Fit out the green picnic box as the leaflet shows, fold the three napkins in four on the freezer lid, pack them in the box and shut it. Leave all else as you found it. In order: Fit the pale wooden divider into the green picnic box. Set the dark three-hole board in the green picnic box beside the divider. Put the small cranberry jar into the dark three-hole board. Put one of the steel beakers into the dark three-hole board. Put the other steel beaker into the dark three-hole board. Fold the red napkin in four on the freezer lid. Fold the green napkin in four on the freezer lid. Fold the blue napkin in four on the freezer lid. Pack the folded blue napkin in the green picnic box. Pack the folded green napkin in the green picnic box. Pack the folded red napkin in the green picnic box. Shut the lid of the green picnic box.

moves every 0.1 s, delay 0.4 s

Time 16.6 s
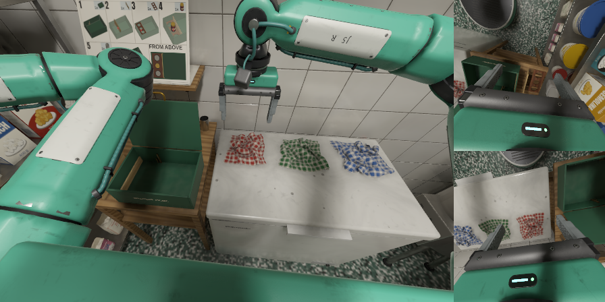C548 R515569345500600500400500509110e604525320 L376577288501600500400501502110e447542342 E506549

L498489467480499496500e482532499
L499484466478498495500e479535497
L500479466476497495500e478539495
L502475467475496494500e475543492
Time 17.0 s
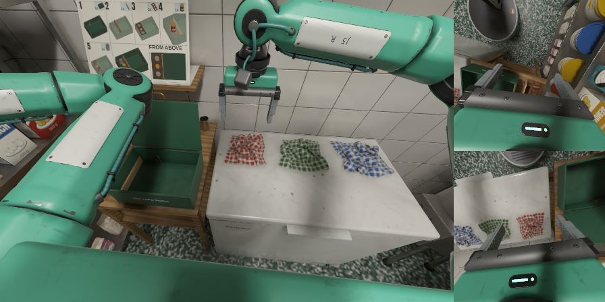C548 R515569344500600500400500509110e604525320 L375579281506598483400505497110e442553343 E506549

L505469470474495493500e474542489
L507463474472493492500e473542486
L509457480471491492500e471543482
L512453488471489493500e469543478
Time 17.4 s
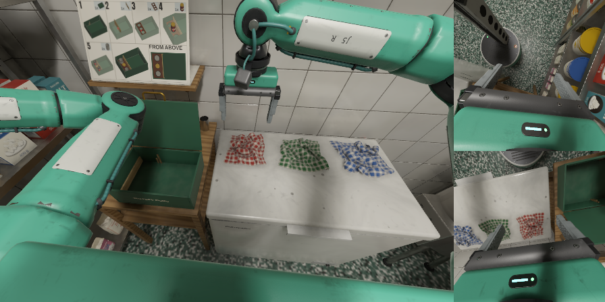C548 R515569345500600500400500509110e604525320 L375572266514587452401511491110e432567341 E506549

L516451497471487493500e468541474
L519449507470484492500e467540470
L521450518470482493500e465538466
L523454531471480495500e464535463
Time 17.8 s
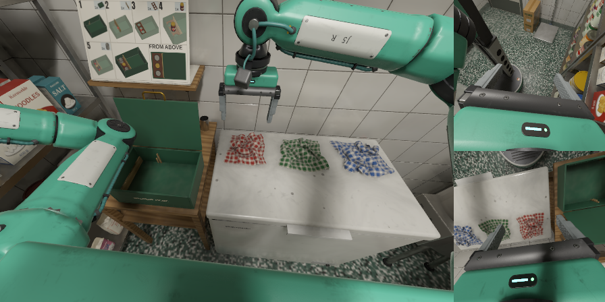C548 R515569345500600500400500509110e604525320 L377555255530557424405516474110e419585335 E506549

L525460543471477497500e464531459
L526469554472475499500e464526456
L525481564473474502500e464521454
L522494573474472505500e464516453
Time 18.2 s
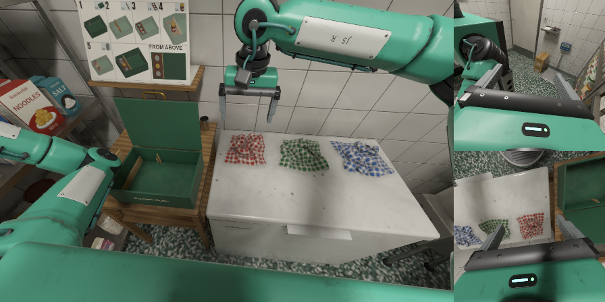C548 R515569345500600500400500509110e604525320 L385533259553516417415509447110e404602322 E506549

L519509578475471509500e464510452
L515526580476472512500e465505451
L511542580478472517500e465497451
L510552575482473524500e462484456
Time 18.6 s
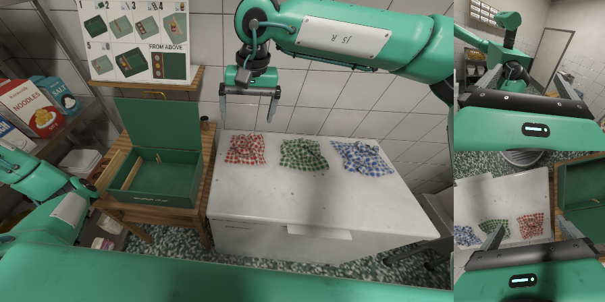C548 R515569345500600500400500509110e604525320 L394520280577487437436486424110e388613303 E506549

L511553562488477529500e461471466
L513552552491483532500e464463478
L517548543490489530500e474463493
L519542534488492526500e484468505
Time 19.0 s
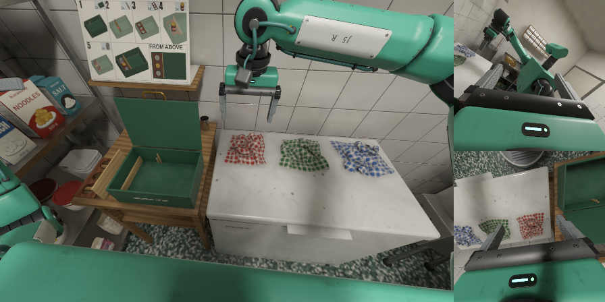C548 R515569345500600500400500509110e604525320 L401531320598487487482444419110e373615282 E506549

L517539528487492523500
L511540523488492522500
L504541518489492522500e490474504
L498540514490492522500e491475503
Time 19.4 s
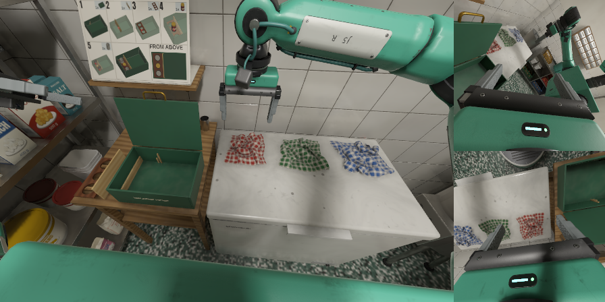C548 R515569345500600500400500509110e605525320 L406554345594531511530434431110e359601272 E506549

L493539510492492521500e492477501
L488538508493492520500e493478500
L483537505493492519500e494480500
L479534502494492518500e494482498
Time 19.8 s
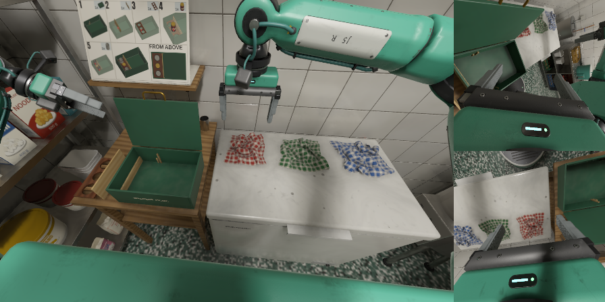C548 R515569345500600500400500509110e604525320 L410573356577563511559437450110e353589273 E506549

L477531499495492517500e495484497
L475528497496493516500e496485497
L475525496496494515500e496487496
L475523494496494514500e497488498
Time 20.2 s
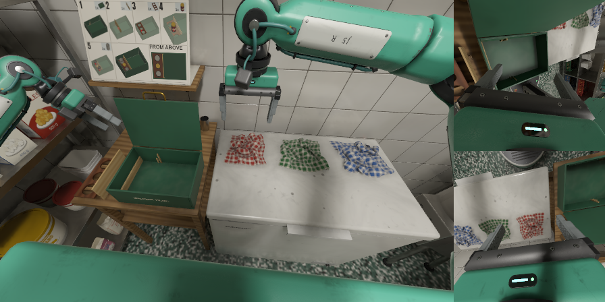C548 R515569345500600500400500509110e604525320 L404591361553585509581453466110e350579273 E506549

L475520494497494513500e497491496
L476517493497495512500e498493497
L478514492497496511500e499494499
L481512493498497509500e499494499
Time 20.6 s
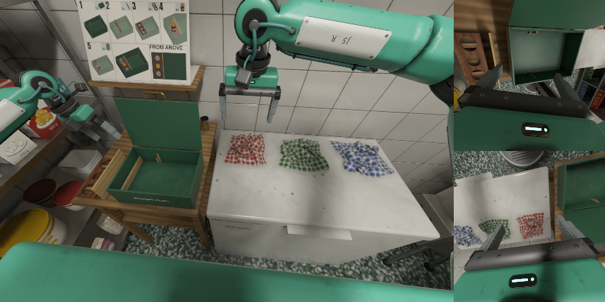C548 R515569345500600500400500509110e605525320 L393605360530595506594472478110e347572270 E506549

L484510493499497507500
L486507493499497506500
L489506494499498505500
L493504496499499504500
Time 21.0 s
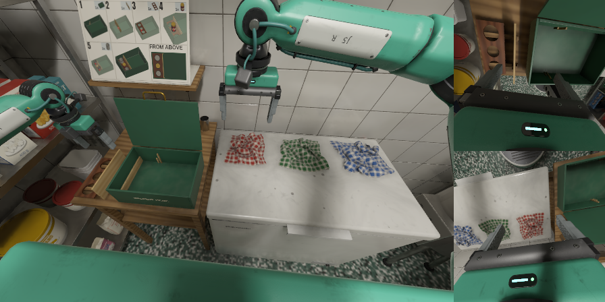C548 R515569345500600500400500509110e605525320 L381613357511599502599489487110e346567268 E506549

L496501497
hold
hold
hold
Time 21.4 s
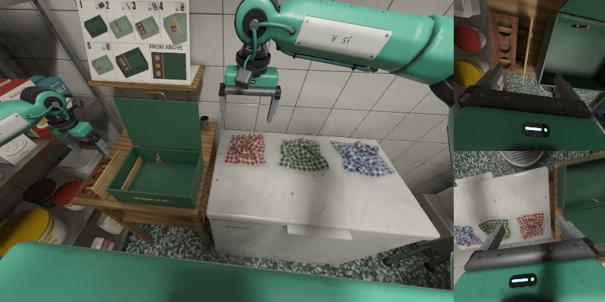C548 R515569345500600500400500509110e605525320 L375617355503600501600497491110e345565266 E506549

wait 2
L502498498
hold
L501498498
hold
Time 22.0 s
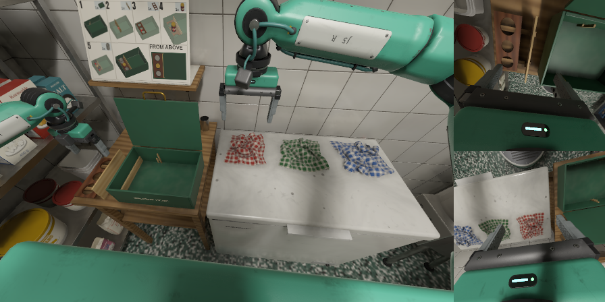C548 R515569345500600500400500509110e605525320 L374618354500600500600500492110e345565266 E506549

hold
L501513499500499500460
L502528499500499500460
L502533499500500500460
L502532499500500500460
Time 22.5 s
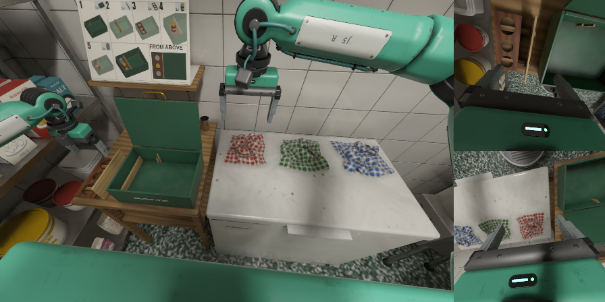C548 R515569345500600500400500509110e605525320 L374618354500600500600500492110e345565266 E506549

L502532499501499500476e502508504
L501530499e502507504
L501517499
hold
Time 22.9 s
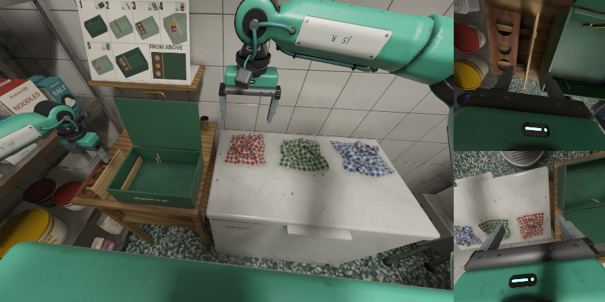C548 R515569345500600500400500509110e605525320 L374630354500600500600500493054e345567266 E506549

hold
L501498499
L501500499
L501509499
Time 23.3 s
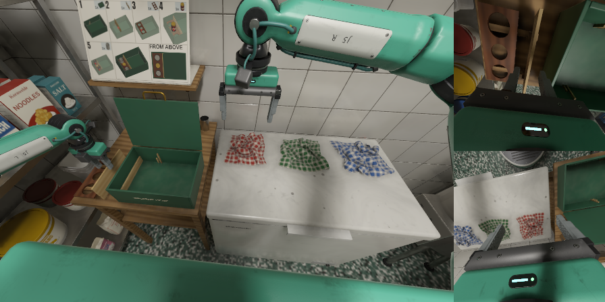C548 R515569345500600500400500509110e605525320 L374640354500600500600500493040e346569267 E506549

L501519499
L501523500
L501522500
L501513499
hold
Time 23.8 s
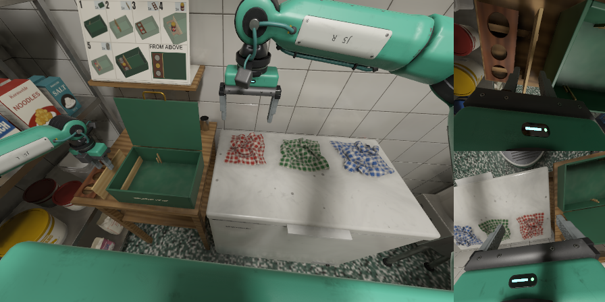C548 R515569345500600500400500509110e605525320 L374641354500600500600500493040e346570267 E506549

hold
hold
hold
hold
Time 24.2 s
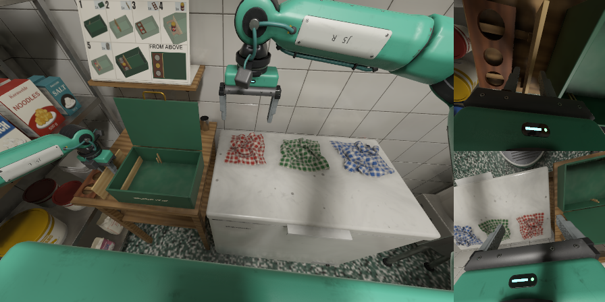C548 R515569345500600500400500509110e605525320 L374651354500600500600500493040e347573268 E506549

L500498500
hold
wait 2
L501499499500500500494
hold
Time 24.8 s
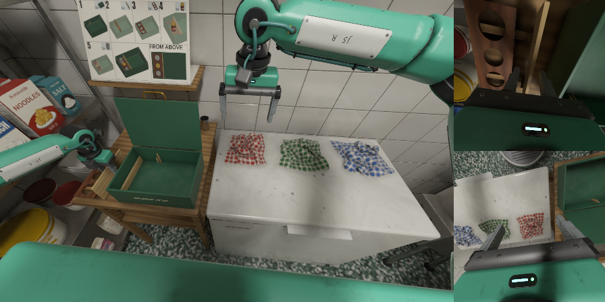C548 R515569345500600500400500509110e605525320 L374651354500600500600500493040e347573268 E506549

L501499499500500500494
hold
L501498498500500500494
hold
L501499499500500501494
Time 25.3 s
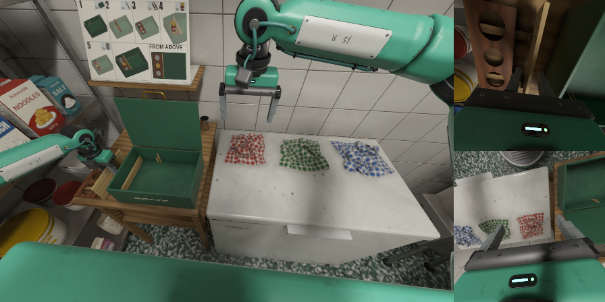C548 R515569345500600500400500509110e605525320 L374651355500600500600500493028e347574269 E506549

hold
L501499499500500500494
hold
L500498499500500500497
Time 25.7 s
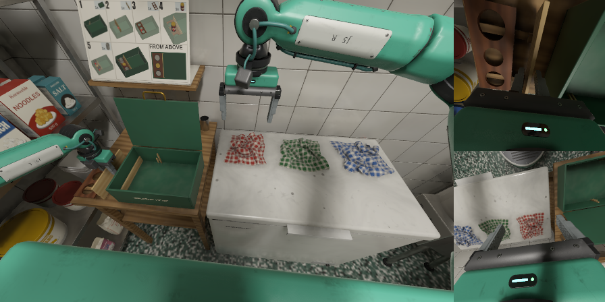C548 R515569345500600500400500509110e605525320 L374651354500600500600500493016e347573268 E506549

hold
L502498499500500500497
hold
hold
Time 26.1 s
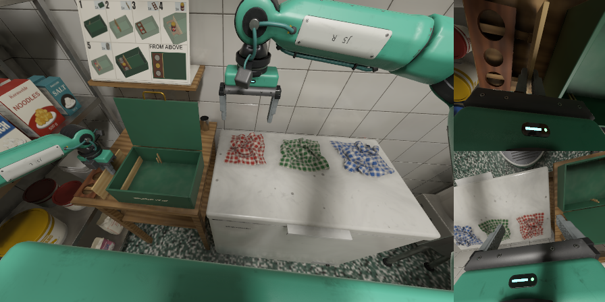C548 R515569345500600500400500509110e605525320 L374651354500600500600500493010e347574269 E506549

L501498499500500499504
hold
hold
hold
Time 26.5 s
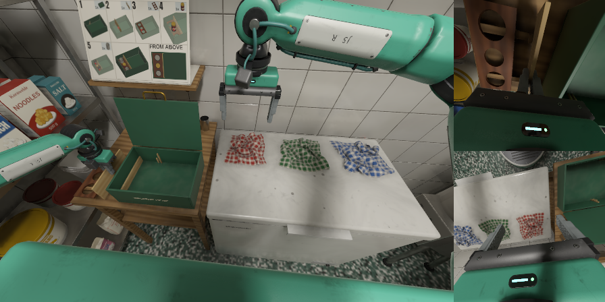C548 R515569345500600500400500509110e605525320 L374651355499600500600501493005e347574269 E506549

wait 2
L501485499
L502470499
L502463498
L503462498
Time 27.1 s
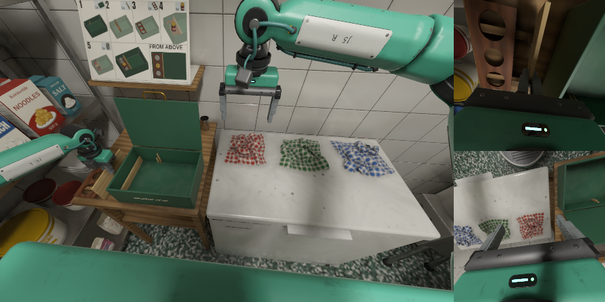C548 R515569345500600500400500509110e605525320 L374651355500600500600500493005e347574269 E506549

L503462500
L504465500500500501500
L508471500
L515479499
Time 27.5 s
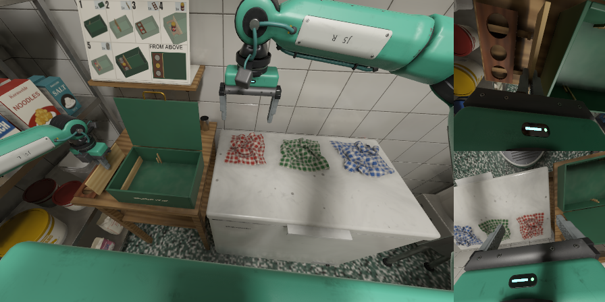C548 R515569345500600500400500509110e605525320 L374639354500600500600500493005e346570267 E506549

L518483499
L519484500
L527490499
L534496498
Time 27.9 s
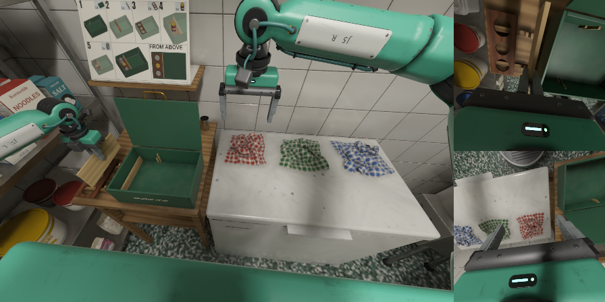C548 R515569345500600500400500509110e605525320 L377625355500600500600500493005e346567267 E506549

L538498498
L539498497
L538498497
L536499498
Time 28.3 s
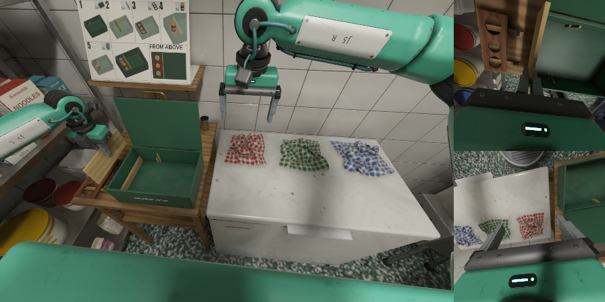C548 R515569345500600500400500509110e605525320 L388621355500600500600500493005e347569271 E506549

L529504497
L521509497
L517511497
L515510497
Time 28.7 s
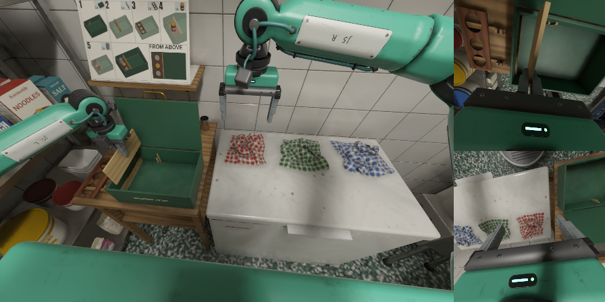C548 R515569345500600500400500509110e604525320 L404620355500600500600500493005e351576279 E506549

L510506498
hold
hold
hold
